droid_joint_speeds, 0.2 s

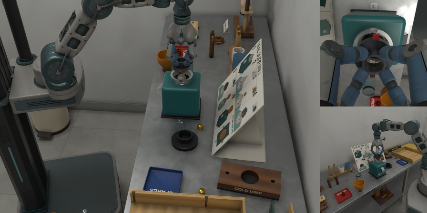R joints 72 -76 31 69 1 80 -117, 563 -126 245, -1 0 -100, -51 86 0, 31, tips 0 -24 156, 26 0 157, 0 25 157, -24 0 157. Torso joints 586. Base. Camera 287 -1358 1057, 11 76 -64, 98 -18 -3

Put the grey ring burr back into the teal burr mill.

[0.05, -0.05, 0.08, 0.12, -0.10, -0.22, 0.06, 0.90, 0.000, 0.000, 0.000, 0.000, 0.000, 0.000, 0.000, 0.000, 0.000, 0.000, 0.000, 0.000, 0.000, 0.000, 0.000, 0.00]
